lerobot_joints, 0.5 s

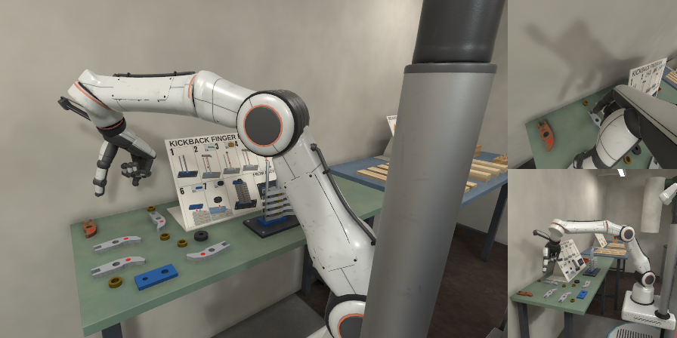R joints -33 24 67 -57 91 70, 683 286 161, 13 24 -96, 57 -81 -13, 71, tips 22 3 177, 21 129 178, 9 62 105, -14 57 94, -30 56 84. Torso joints 275. Base. Camera -156 380 451, 79 -53 -30, -55 -84 2
{"j1.pos": -32.8, "j2.pos": 23.8, "j3.pos": 67.2, "j4.pos": -57.5, "j5.pos": 91.5, "j6.pos": 70.2, "grip.pos": 52, "thumb_x.pos": 21.6, "thumb_y.pos": 3.4, "thumb_z.pos": 176.7, "index_x.pos": 21.4, "index_y.pos": 129.5, "index_z.pos": 178.0, "middle_x.pos": 8.6, "middle_y.pos": 61.8, "middle_z.pos": 105.4, "ring_x.pos": -14.1, "ring_y.pos": 56.9, "ring_z.pos": 93.8, "little_x.pos": -30.0, "little_y.pos": 55.9, "little_z.pos": 84.5, "t1.pos": 274.6, "forward.pos": 0.0, "left.pos": 0.0, "turn_left.pos": 0.0}

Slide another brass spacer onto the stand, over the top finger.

{"j1.pos": -26.7, "j2.pos": 32.0, "j3.pos": 66.2, "j4.pos": -54.0, "j5.pos": 81.9, "j6.pos": 76.0, "grip.pos": 52, "thumb_x.pos": 21.6, "thumb_y.pos": 3.3, "thumb_z.pos": 176.8, "index_x.pos": 21.4, "index_y.pos": 129.9, "index_z.pos": 177.9, "middle_x.pos": 9.0, "middle_y.pos": 61.4, "middle_z.pos": 105.2, "ring_x.pos": -14.2, "ring_y.pos": 57.4, "ring_z.pos": 93.4, "little_x.pos": -29.6, "little_y.pos": 56.0, "little_z.pos": 84.6, "t1.pos": 274.6, "forward.pos": -0.2, "left.pos": 0.0, "turn_left.pos": 0.0}
